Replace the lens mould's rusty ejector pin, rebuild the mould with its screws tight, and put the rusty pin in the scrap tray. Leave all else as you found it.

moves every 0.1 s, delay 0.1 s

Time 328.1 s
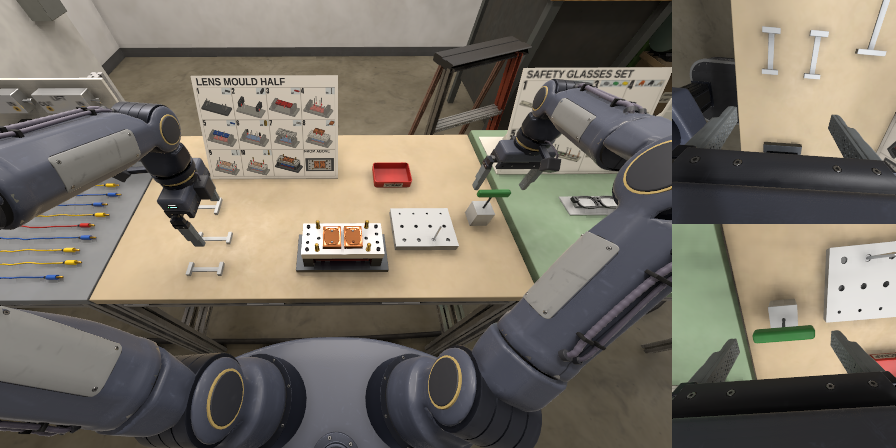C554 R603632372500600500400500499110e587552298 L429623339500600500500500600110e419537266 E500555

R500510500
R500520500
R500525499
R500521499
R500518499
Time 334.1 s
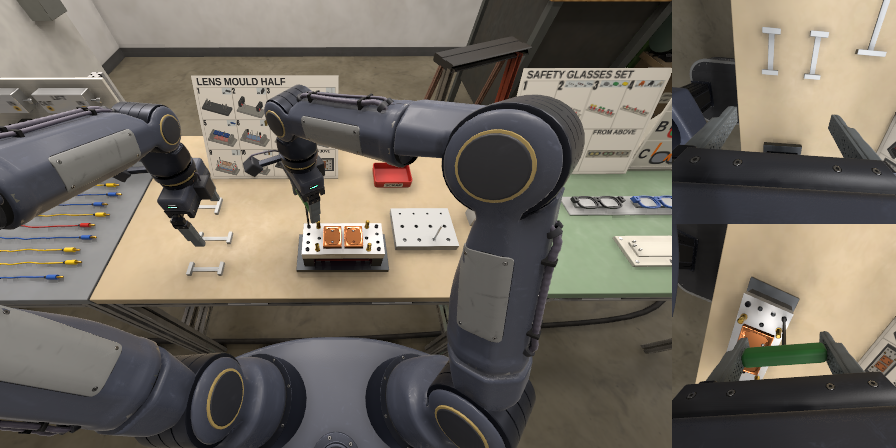C554 R482625351500600500451500587083e538544301 L429623339500600500500500600110e420537266 E500555

R501500499500454500500e510506511
R501500499500442500500
R502500499500438500500
R502500499500439500500
R501500499500440500500
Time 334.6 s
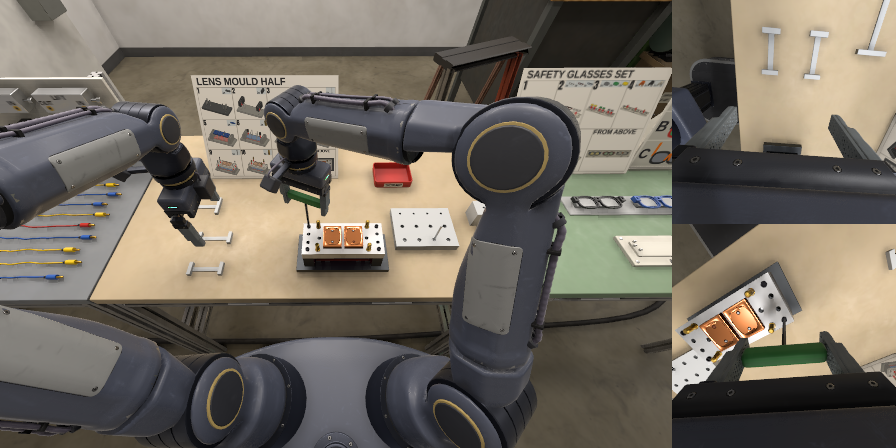C554 R482625351500600500402500519083e544547306 L429623339500600500500500600110e420537266 E500555

R501500499500439499500
R501500499500439499500
R501500500500439500500e510511514
R502500500499439500500
R502500499500440500500
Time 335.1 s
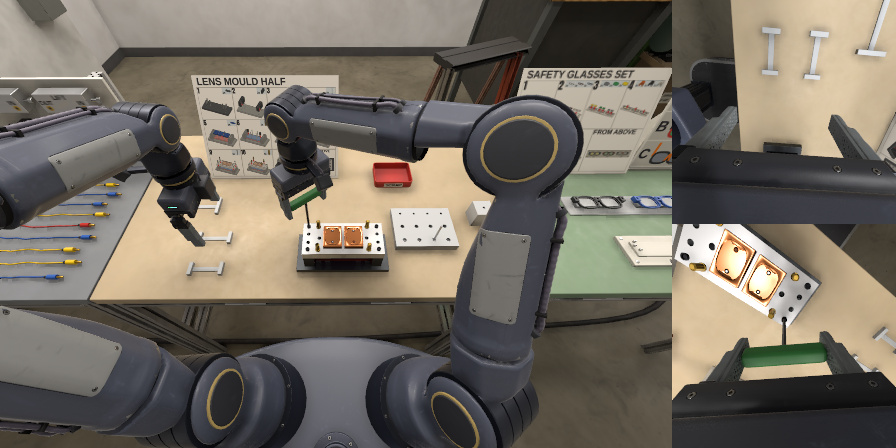C554 R482625351500600500430500429083e547550310 L429623339500600500500500600110e420537266 E500555

R501500499500440500500
R501500499500440499500
R501500499500439499500
R501500499500440500500e508512513
R502500499500439500500
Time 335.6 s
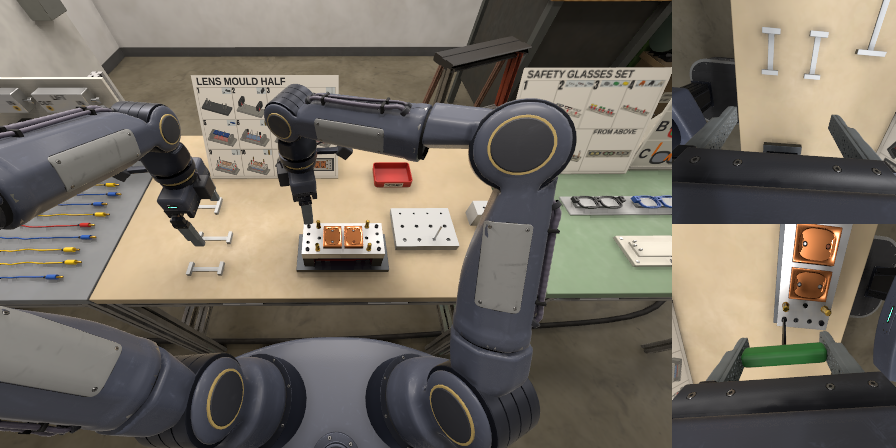C554 R482625351500600500539500408083e552556317 L429623339500600500500500600110e420537266 E500555

R501500499500439500500
R501500499500440500500
R501500499500439500500e505515512
R501500499500439500500
R501500499500439500500
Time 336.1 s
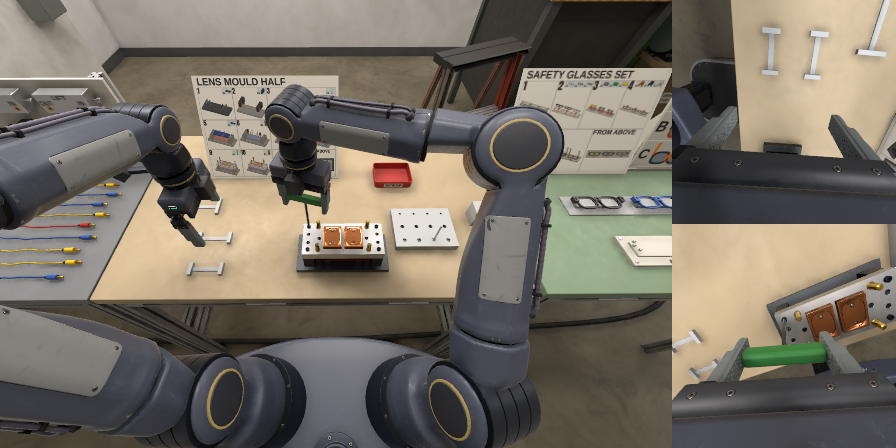C554 R482625351500600500600500493083e555563323 L429623339500600500500500600110e420537266 E500555

R501500499500440500500
R501500499501439500500e504516511
R502500499500443500500
R501500499500463500500
R501500499500485500500
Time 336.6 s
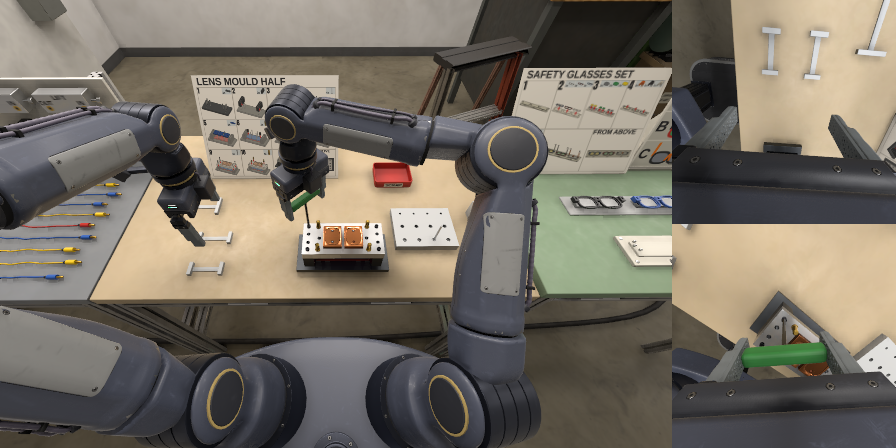C554 R482625351500600500564500577083e556569327 L429623339500600500500500600110e420537266 E500555

R501500499
hold
hold
R501497499
R501494499500504500500
R501493499501525500500
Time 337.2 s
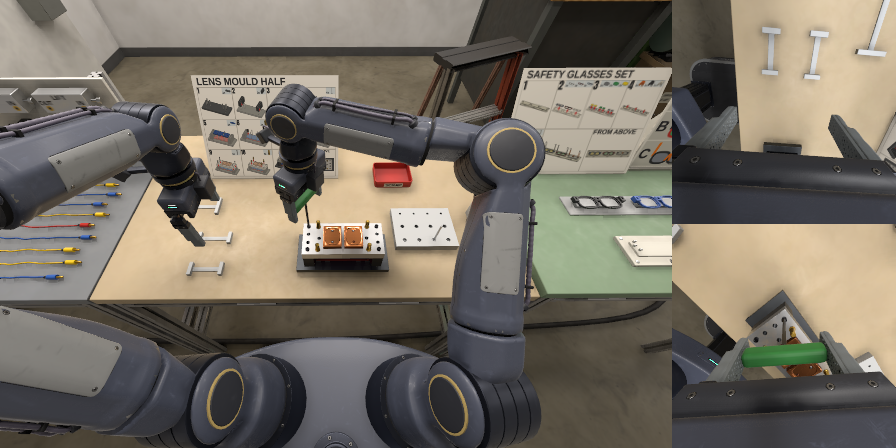C554 R482624351500600499554501584083e556569327 L429623339500600500500500600110e420537266 E500555

R501496499501547500500
R500499499500558500500
R500499499500561500500e496489492
R501499499500561500500
R501499499500560500500
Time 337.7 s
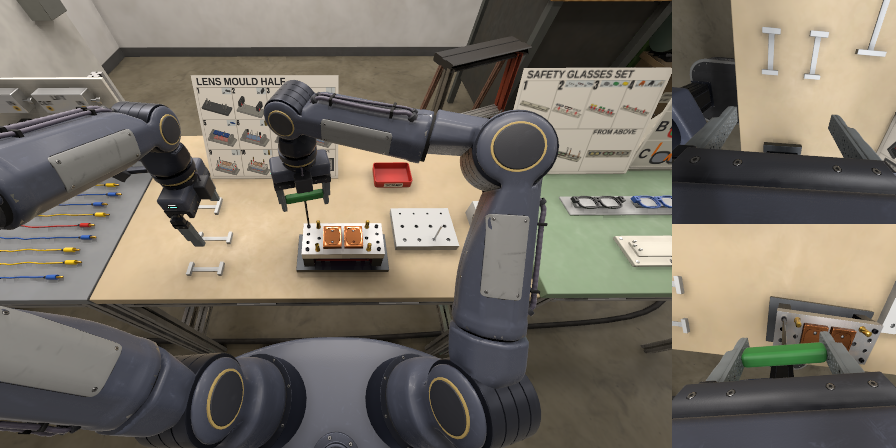C554 R482623351500600500600500503083e555563323 L429623339500600500500500600110e420537266 E500555

R501499499500562500500
R501499499500562500500
R501499499500561500500e495490491
R501499499500561500500
R501499499500561500500
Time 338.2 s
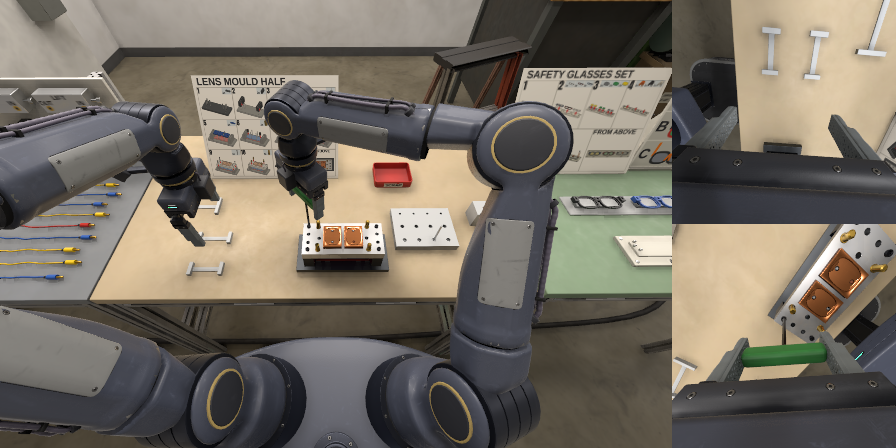C554 R482623351500600500557500418083e552557318 L429623339500600500500500600110e420537266 E500555

R501499499501561500500
R501499499501561500500
R501499499500560500500
R501499499500560500500e493493492
R501499499500561500500
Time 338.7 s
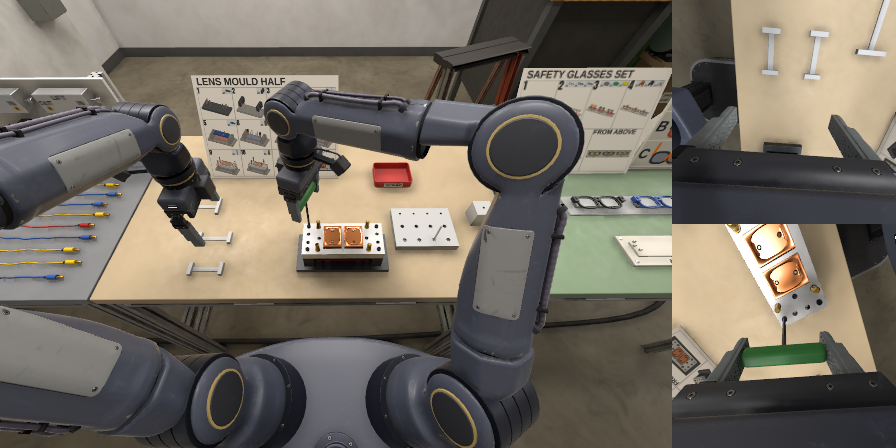C554 R482623351500600500444500417083e548551311 L429623339500600500500500600110e420537266 E500555

R501499499500561500500
R501499499500562500500
R501499498500561500500
R501499498501562500500
R501499499501562500500
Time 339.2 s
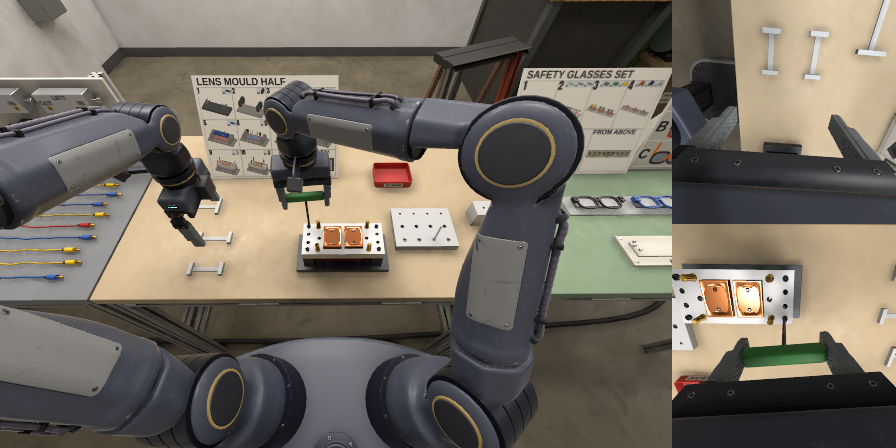C554 R482623351500600500401500511083e543547305 L429623339500600500500500600110e420537266 E500555

R501499499500562500500e492495491
R500499499500562501500
R500499499501558501500
R501500499501536500500
R501501499500515500500
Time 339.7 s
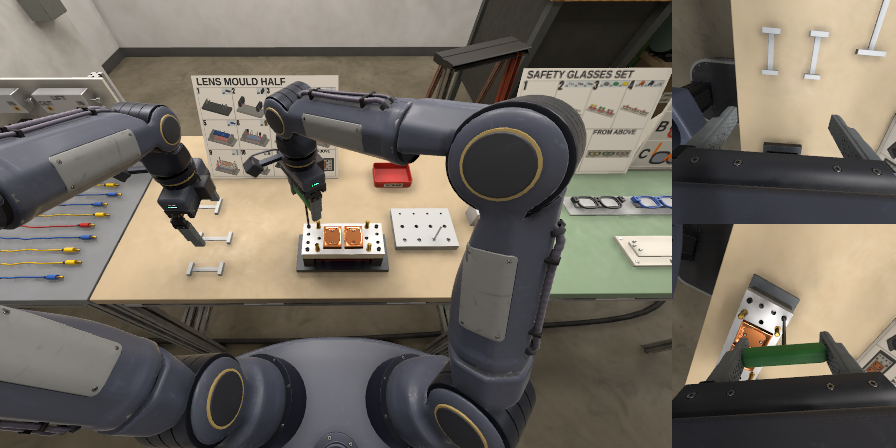C554 R482623351500600500454500589083e539544300 L429623339500600500500500600110e420537266 E500555

R501502499
R501502499
R501502499500500500500
R501502499500496500500
R501501499500476500500 L501499499
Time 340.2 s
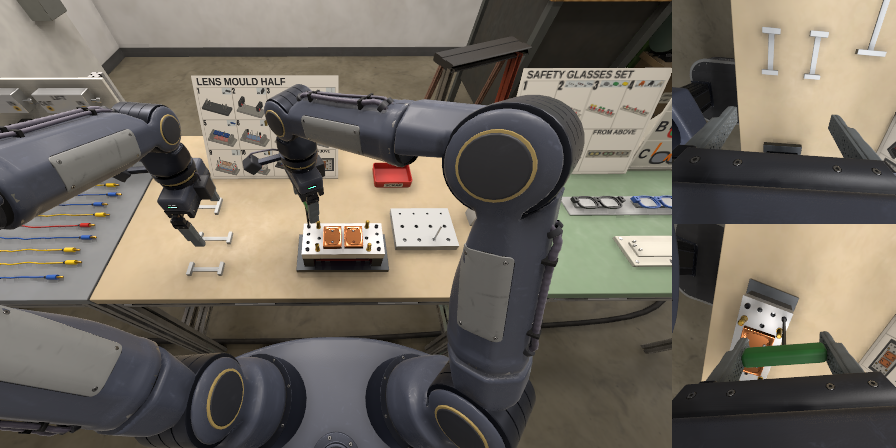C554 R482625351500600500454500589083e538544301 L429623339500600500500500600110e420537266 E500555

R501500499500454500500
R502500499500441500500
R502500499500439500500
R502500499500439500500e512508513
R501500499500440500500
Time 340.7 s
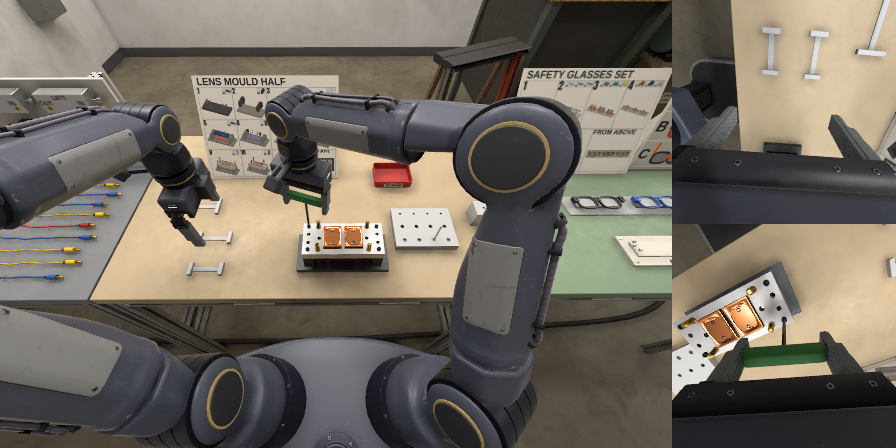C554 R482625351500600500401500513083e543547306 L429623339500600500500500600110e420537266 E500555

R501500499500439500500
R501500499500438499500
R501500499500439499500
R501500499500439500500
R502500499500439500500e510511514
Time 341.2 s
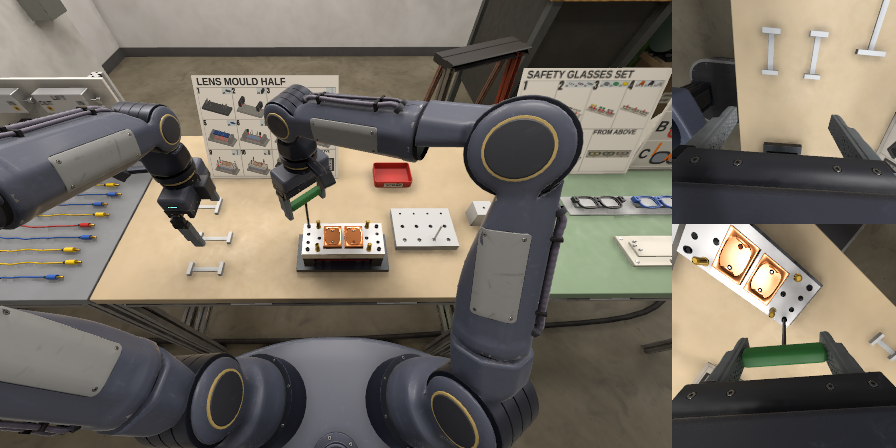C554 R482625351500600500442500418083e548551311 L429623339500600500500500600110e420537266 E500555

R501500499500438500500
R501500499500438500500
R501500499500439500500
R501500499500440500500
R501500499500438499500
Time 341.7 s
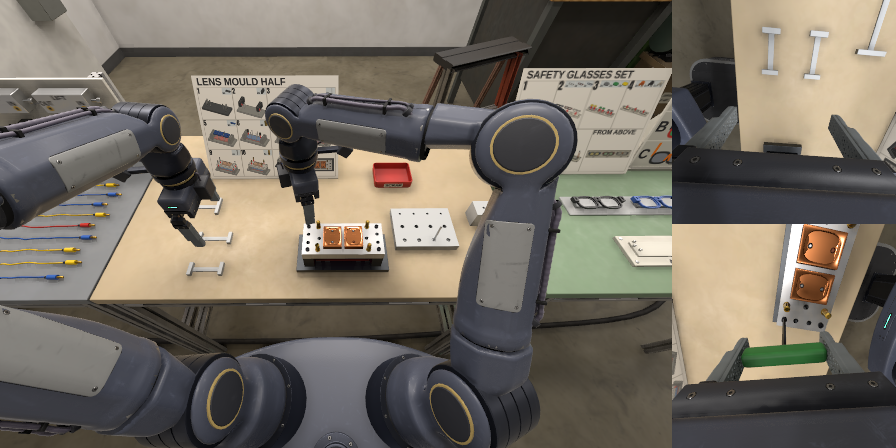C554 R482625351500600500547500412083e552556317 L429623339500600500500500600110e420537266 E500555

R501500499500440500500e506514513
R501500499500439500500
R502500499500440500500
R501500499500439500500
R501500499500438500500e504516511
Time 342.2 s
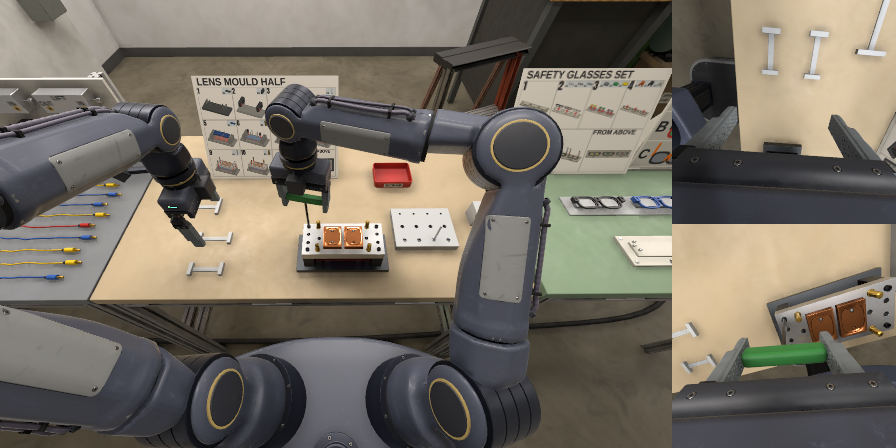C554 R482625351500600500600500501083e555563323 L429623339500600500500500600110e420537266 E500555

R501499499500439500500
R501499499500438500500
R502499499501443500500
R501500499501463500500e502510507
hold
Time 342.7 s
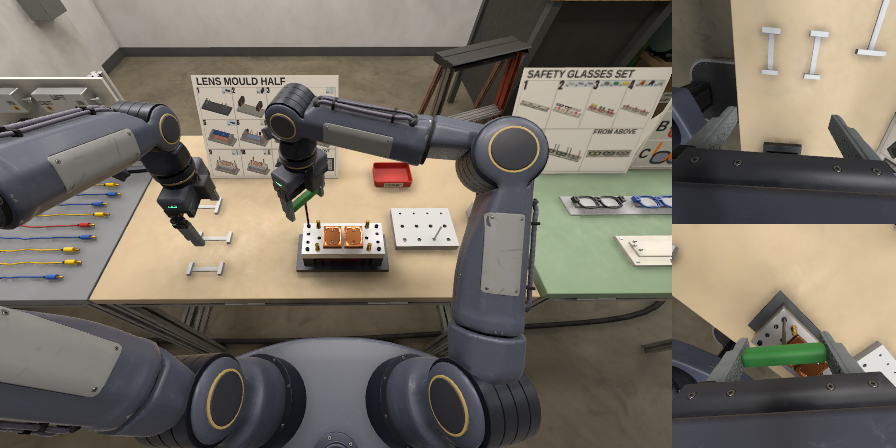C554 R482624350500600500559500581083e556568327 L429623339500600500500500600110e420537266 E500555

R501500499500498500500
hold
R501499499
R501496499
R501493499500504499500
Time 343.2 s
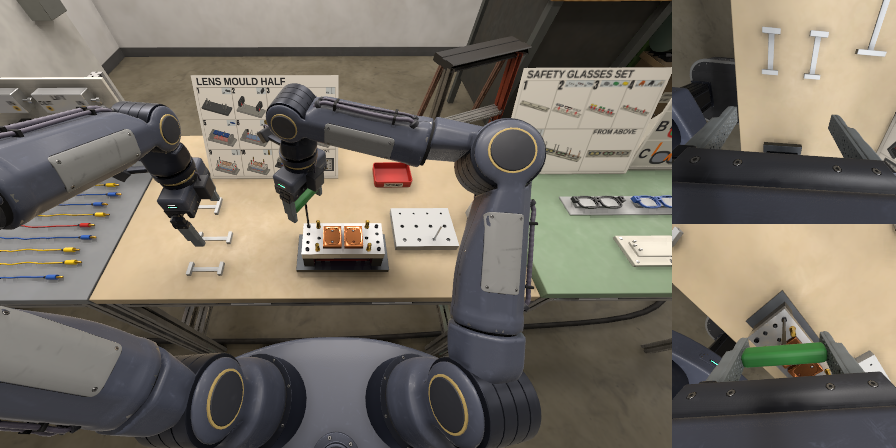C554 R482624351500600500555500584083e557570328 L429623339500600500500500600110e420537266 E500555

R501493499500524499500
R501497499500546500500
R500499499501558500500
R500499499501561500500e497488491
R500499499500561500500
